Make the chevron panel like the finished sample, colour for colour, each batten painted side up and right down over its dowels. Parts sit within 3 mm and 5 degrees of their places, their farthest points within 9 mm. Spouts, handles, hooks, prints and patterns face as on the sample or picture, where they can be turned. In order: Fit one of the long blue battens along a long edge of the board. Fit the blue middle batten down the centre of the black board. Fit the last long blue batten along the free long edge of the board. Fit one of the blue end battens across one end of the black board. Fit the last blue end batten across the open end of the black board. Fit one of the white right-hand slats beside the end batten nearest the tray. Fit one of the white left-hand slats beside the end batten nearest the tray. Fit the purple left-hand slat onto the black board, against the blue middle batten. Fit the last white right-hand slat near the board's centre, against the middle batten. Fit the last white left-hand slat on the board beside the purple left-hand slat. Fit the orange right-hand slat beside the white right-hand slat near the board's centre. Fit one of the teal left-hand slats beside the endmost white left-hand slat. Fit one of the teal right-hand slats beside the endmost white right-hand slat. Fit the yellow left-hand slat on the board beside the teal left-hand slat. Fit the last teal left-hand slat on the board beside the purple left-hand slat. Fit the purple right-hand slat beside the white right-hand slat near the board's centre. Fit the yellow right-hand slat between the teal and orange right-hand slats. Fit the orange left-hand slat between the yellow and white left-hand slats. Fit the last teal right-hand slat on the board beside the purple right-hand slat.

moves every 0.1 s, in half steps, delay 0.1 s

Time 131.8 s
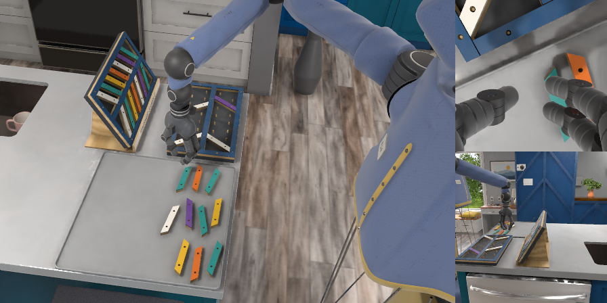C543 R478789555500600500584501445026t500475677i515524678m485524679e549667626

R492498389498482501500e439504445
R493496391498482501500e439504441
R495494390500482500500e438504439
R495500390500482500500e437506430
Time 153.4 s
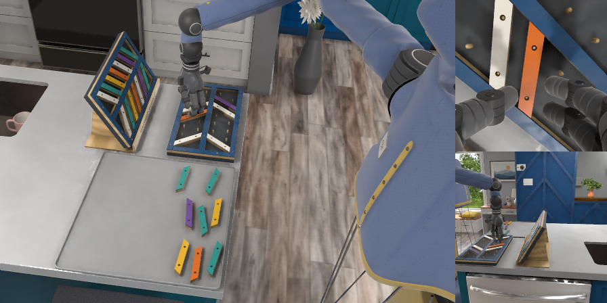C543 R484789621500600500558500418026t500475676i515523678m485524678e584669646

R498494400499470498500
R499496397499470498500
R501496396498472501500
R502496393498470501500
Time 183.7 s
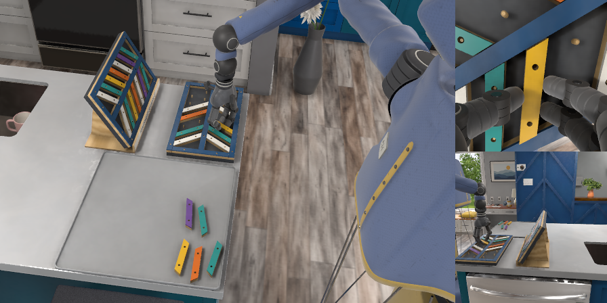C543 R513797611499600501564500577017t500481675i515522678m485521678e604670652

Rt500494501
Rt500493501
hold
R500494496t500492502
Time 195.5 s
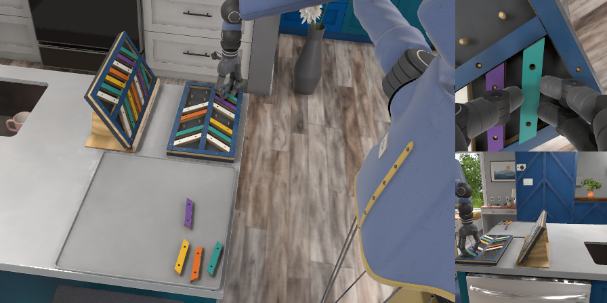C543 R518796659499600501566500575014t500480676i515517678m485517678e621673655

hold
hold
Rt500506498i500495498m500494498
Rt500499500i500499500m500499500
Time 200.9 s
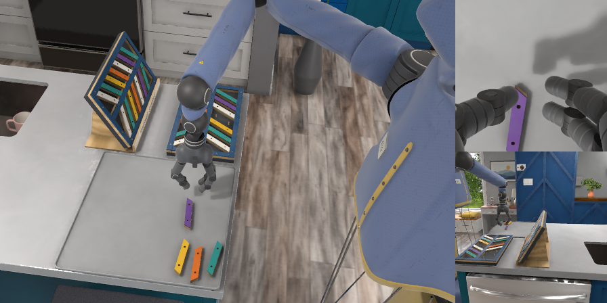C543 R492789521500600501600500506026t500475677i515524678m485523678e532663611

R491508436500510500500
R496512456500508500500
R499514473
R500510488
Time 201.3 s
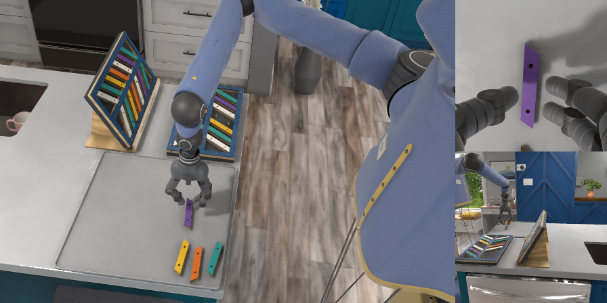C543 R489792507500600501600500498026t500475677i515524678m485523678e523666600

hold
R502498499
hold
hold
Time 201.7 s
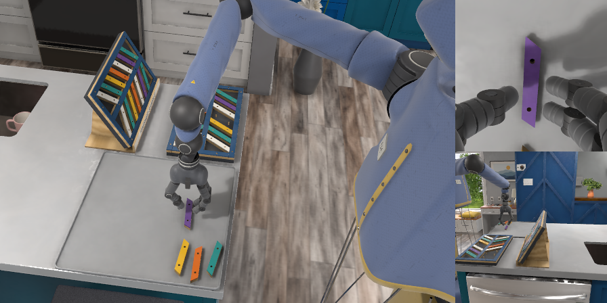C543 R489793506500600500600500498026t500475677i515524678m485523678e522667599

R501510497
R501522497
R503526498e498514501
R503526498
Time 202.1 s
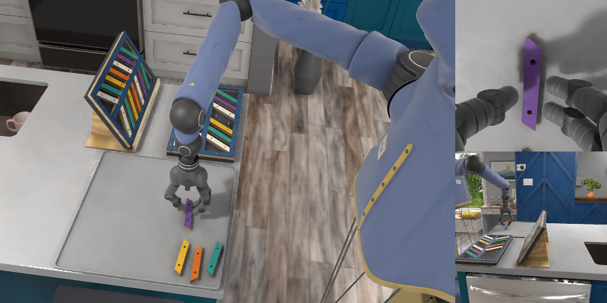C543 R489796505500600500600500498026t500475677i515524678m485523678e522669598

R503522498
R503516498
R501504497
hold
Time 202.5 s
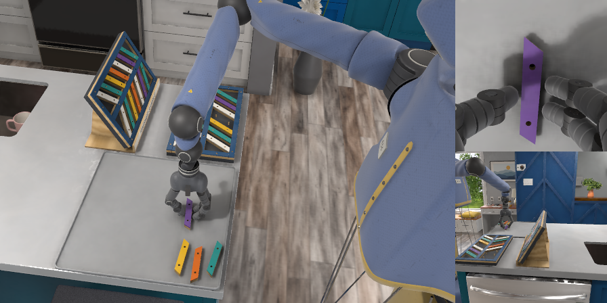C543 R489801506500600500600500498025t500475677i515524678m485523678e521672598

hold
Rt500505500i500495500m500495500
hold
Rt500505500i500495500m500495500
Rt500506500i500495500m500495500
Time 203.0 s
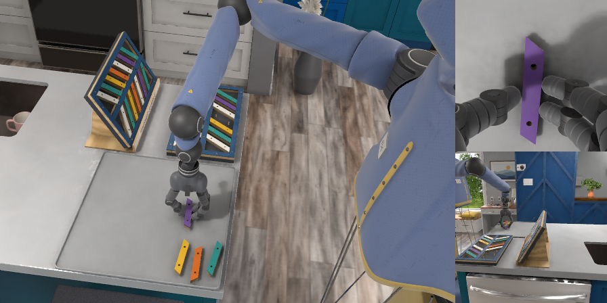C543 R489801506500600500600500498019t500478677i515520678m485519678e521672598

Rt500506500i500495500m500495500
Rt500503499i500499500m500499500
Rt500508497i500496498m500496498
Rt500513494i500492496m500492496
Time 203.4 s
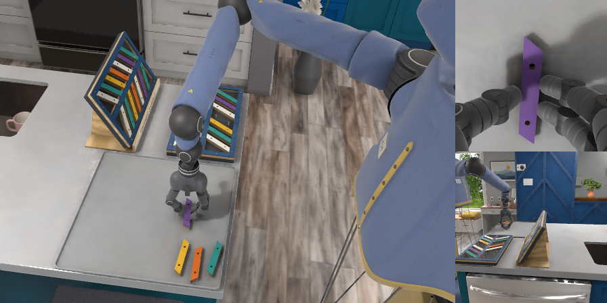C543 R489801506499600500600501498017t500478678i515518679m485517679e521672598

R503502498t500516494i500490496m500490496
Rt500514494
Rt500514494i500490496m500490496
hold
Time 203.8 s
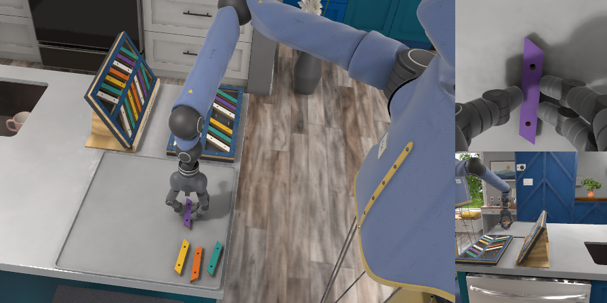C543 R489801506500600500600500498014t500480676i515517678m485517678e521672598

Rt500514495
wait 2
R503488498
R503474501500502500500
R502458515500504500500
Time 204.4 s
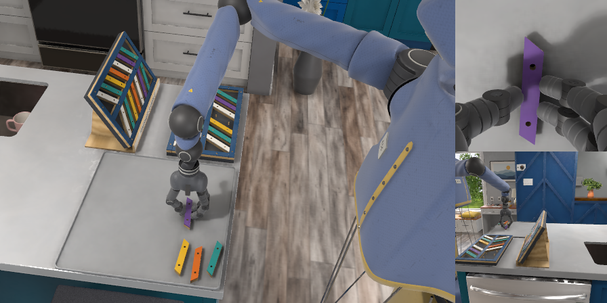C543 R489800506500600500600500498014t500480676i515517678m485517678e521672598

R503450537500508500500
R503456565500514500500
R502468589502518499500e560482569
R501480603502522499500e568486572
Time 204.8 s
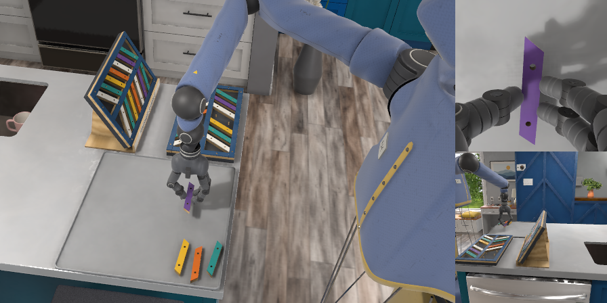C543 R489791517499600500599500490014t500480676i515517678m485517678e528667606

R503490606500524500500e572496570
R503496606500522500500e576504569
R500496606502522499500e573504564
R502500605502522499500e567508554
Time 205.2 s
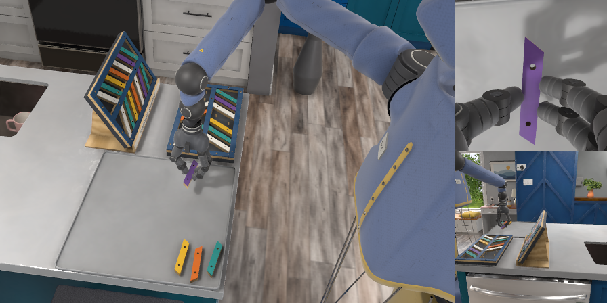C543 R489790541500600499596500473014t500480676i515517678m485517678e544664622

R501496607502522499500e572504554
R505500605502522499500e568508547
R503496606503524501500e570508546
R500494606501524502500e566506539
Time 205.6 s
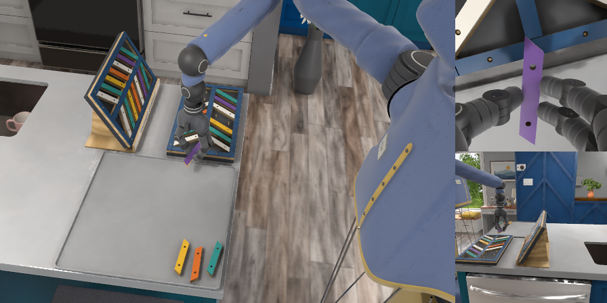C543 R489789566501600499590499456014t500481676i515517678m485517678e560666634

R500498606501522502500e564508535
R500496606503522501500e555506528
R502496605502522499500
R502496605502522499500
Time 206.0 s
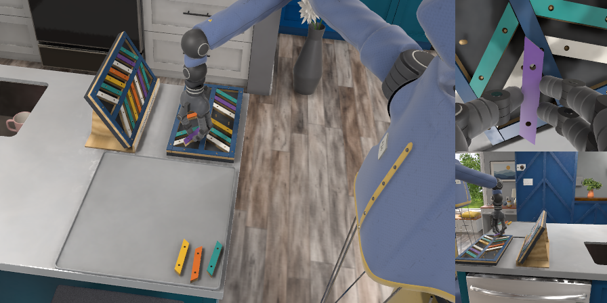C543 R489789590500600499581500441014t500481676i515517678m485517678e574666642

R503496606503522501500
R502498605503522501500e539504517
R502498605503522501500e533502513
R503494606503524501500e529504511
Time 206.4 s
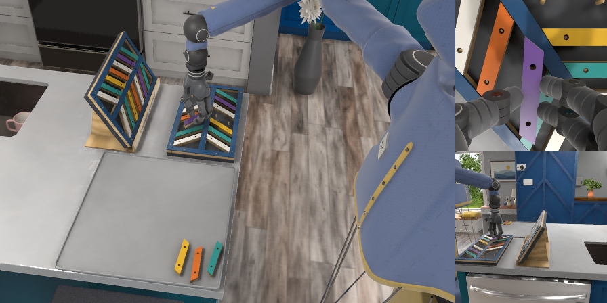C543 R489789614500600499570499428014t500481676i515517678m485517678e585668646

R502496605503522501500
R501498598501520502500
R501500591501520502500
R501502575503516501500
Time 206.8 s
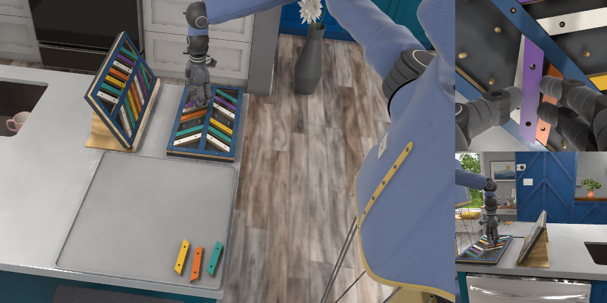C543 R489790638500600499557499418014t500481676i515517678m485517678e591669649

R502504556502512499500
R503508533502508499500e492500498
R502508515503504501500
R501502506
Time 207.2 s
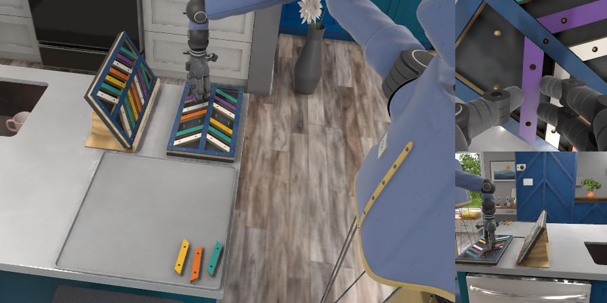C543 R489792649500600499550499413014t500481676i515517678m485517678e592670649

hold
hold
hold
R502502495499500503500
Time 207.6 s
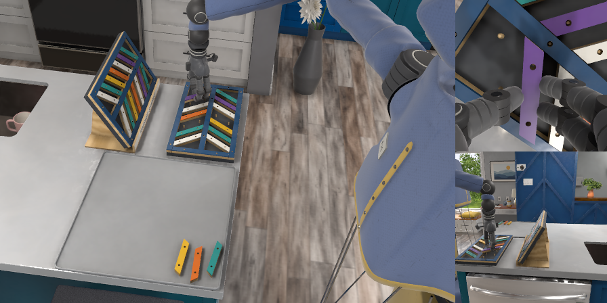C543 R489792650500600500549500413014t500481676i515517678m485517678e592670649

R501508493
R502508495498500501500
R502506496
R503506498
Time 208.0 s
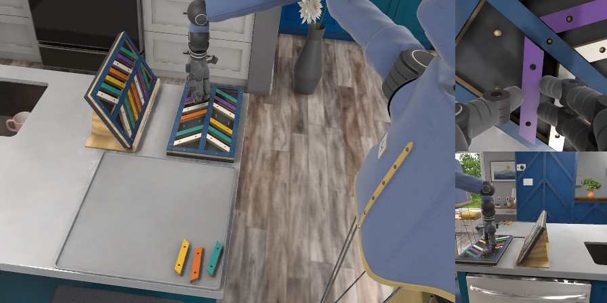C543 R489794650499600499549500413014t500481676i515517678m485517678e592671649

R503506498
R503510498
R503514498
hold
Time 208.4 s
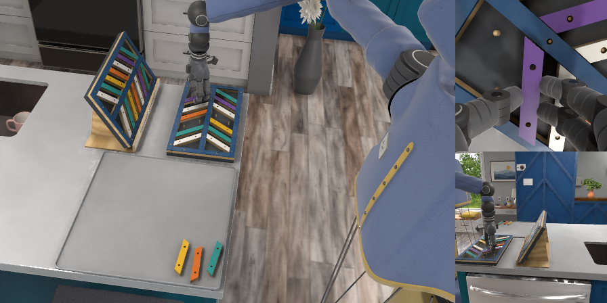C543 R489795649499600499549500413014t500481676i515517677m485517677e592671649

hold
R503502498
R503492498
R505492497
hold
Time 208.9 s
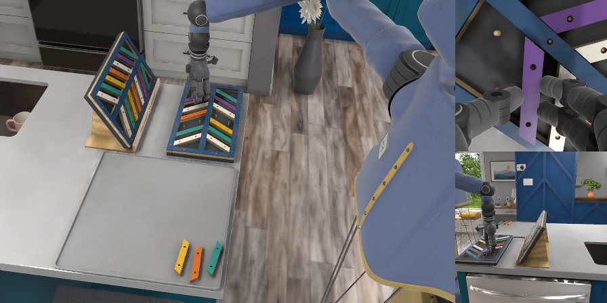C543 R489795650499600499549500413014t500481676i515517677m485517677e592672649

R504496495
R504500495
R502504496
R501506497
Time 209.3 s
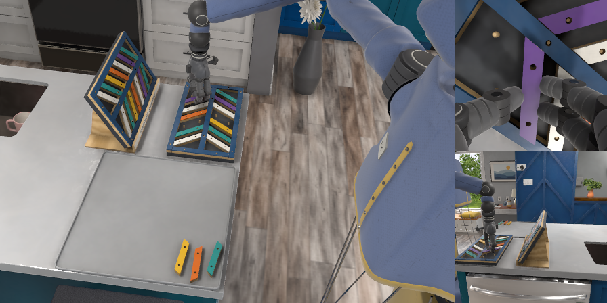C543 R489795649499600499549500413014t500481676i515517677m485517678e593672649

R502510496
R503512498
hold
R502510496
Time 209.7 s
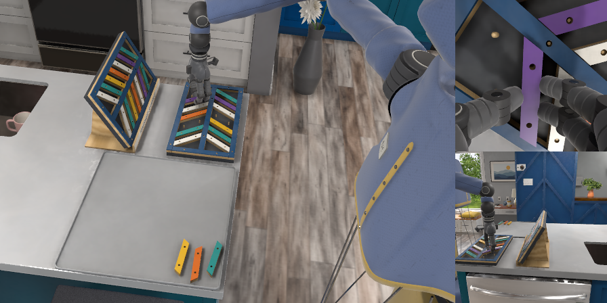C543 R489796650499600499549500413014t500481676i515517677m485517677e593672649

hold
hold
R502498496
R501490497
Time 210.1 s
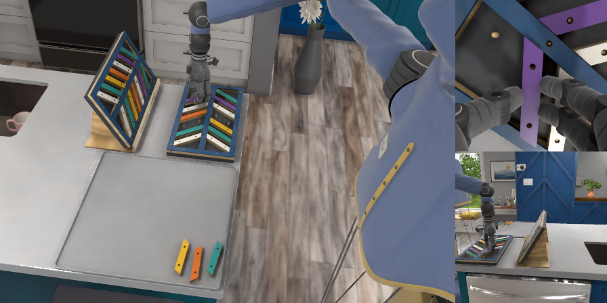C543 R489796650498600499549500413014t500481676i515517677m485517677e593672649

R500490500499504498500
R500490500500506500500
R499492498
R501496497
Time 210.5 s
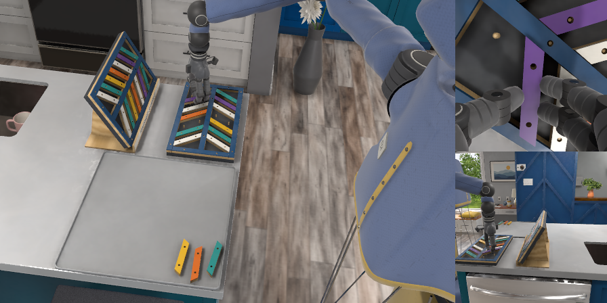C543 R489795650499600499547499412014t500481676i515518678m485517677e593672649

R501500497
R501502497
R501506497
R502510499
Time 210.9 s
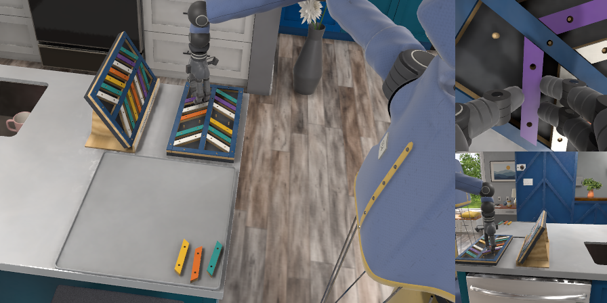C543 R489796650499600499547499412014t500481676i515518678m485518678e592672649

hold
hold
Rt500510496i500492497m500491497
Rt500503499i500497499m500497499
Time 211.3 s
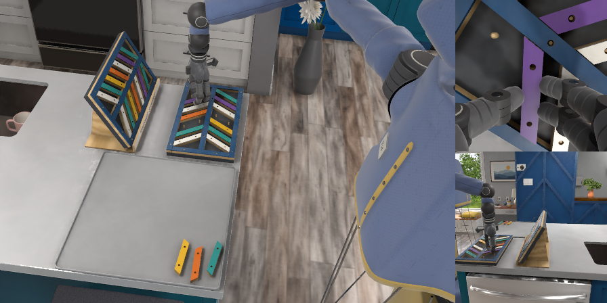C543 R489797650499600498547499412014t500481676i515517677m485518678e592673649

Rt500499500i500501500m500501500
Rt500498500i500502500m500502500
Rt500497500i500504500m500504500
Rt500497499i500505500m500505500
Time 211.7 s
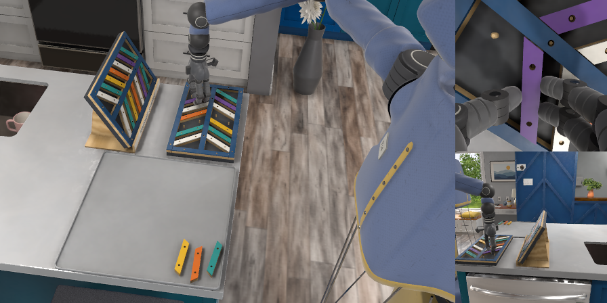C543 R489797650499600498547499412017t500478677i515518677m485518677e592673649

Rt500498500i500505501
R502500496i500505501m500505501
R502496496i500505502m500505502
R502478496i500506502m500506502
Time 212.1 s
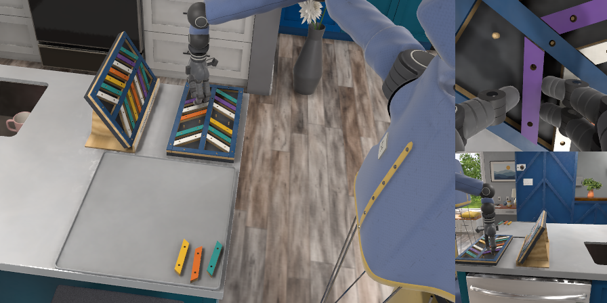C543 R489797650499600499547499412021t500476677i515519676m485520676e592673649

R502462499m500506502
R495466512502500499500t500499500i500502501m500502501e485484495
R488480523i500499500m500499500e474490491
R487492521502500499500
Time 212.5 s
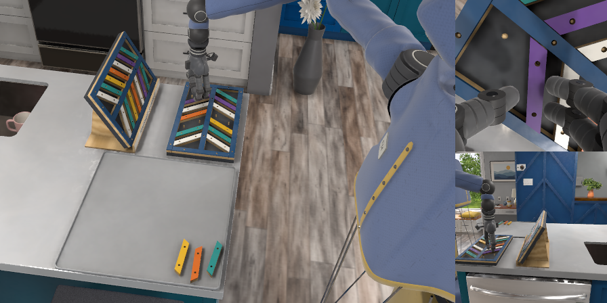C543 R488791652499600499547500412027t500476677i515525678m485525679e592670649

R495502512
R499510503502500499500
R503516498
R504516495
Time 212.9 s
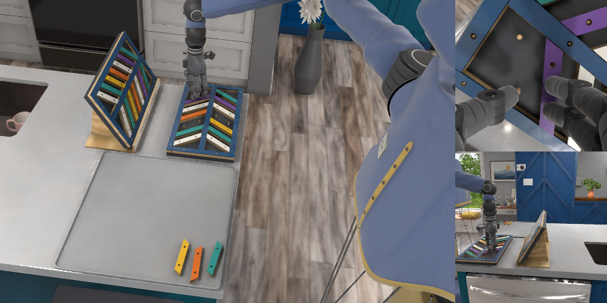C543 R486793655500600500547500412026t500475677i515524678m485524678e589670648

R502510496
R502508499
R502508499
Ri500501501
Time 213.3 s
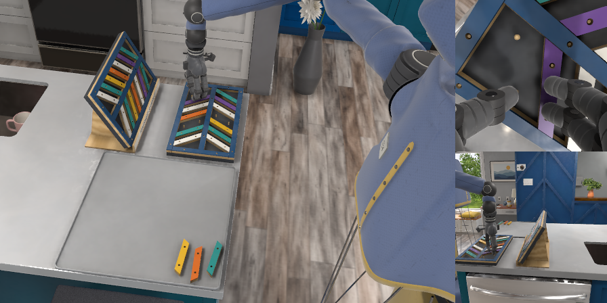C543 R487794655500600499547499412025t500475677i515523677m485523677e589671648

hold
R502506499i500502501m500502501
R502496499
R502484495m500502502
R502472471503498501500
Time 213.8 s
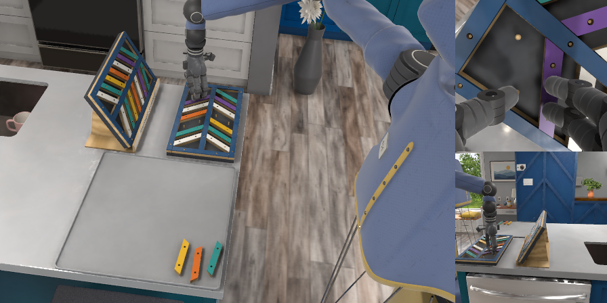C543 R486794655500600499547499412026t500475677i515524678m485524678e588671648

R503466445501494502500m500499500
R502472418500488500500i500499500m500499499e491490496
R503484400500486500500e485490494
R500492390500486500500
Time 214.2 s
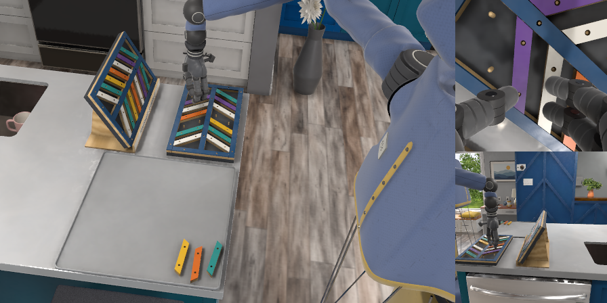C543 R486789641500600500553500415026t500475677i515524678m485524678e590669648

R501496389499486498500
R501498389499486498500
R501498392498486501500e467494486
R501498389498486501500e461494483
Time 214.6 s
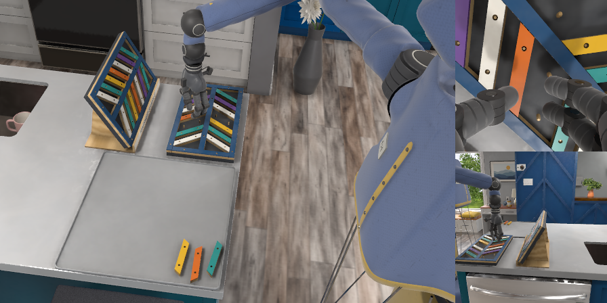C543 R486789617500600501562501421026t500475677i515523678m485524678e585669647

R501496389499486498500
R501496389499486498500
R501498392497486499500
R501496392498486501500e452498477
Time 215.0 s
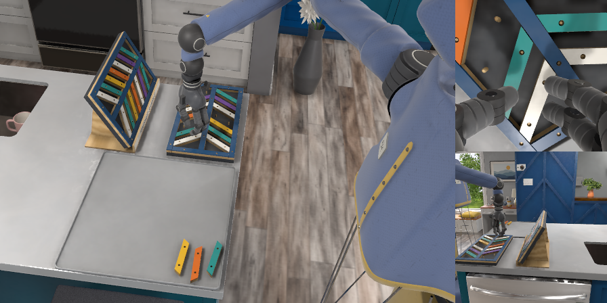C543 R486789593500600501570501428026t500475677i515523678m485524678e576667643

R502496391498486501500e443494468
R501496389499484498500e439496466
R501498389499484498500e437502462
R501496392498486501500e442502462
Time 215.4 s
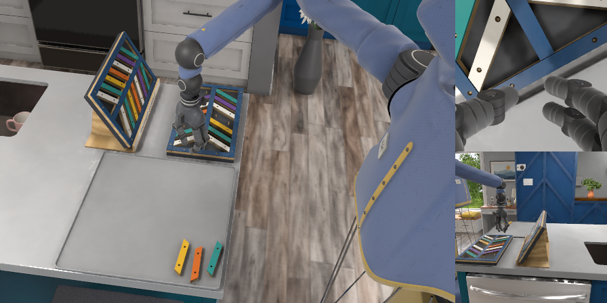C543 R486789569500600501578500437026t500475677i515523678m485524678e563666636

R502496391498486501500e440500458
R502498391500486500500e434502452
R501498389500486500500e435504450
R501498389497486499500e437504446
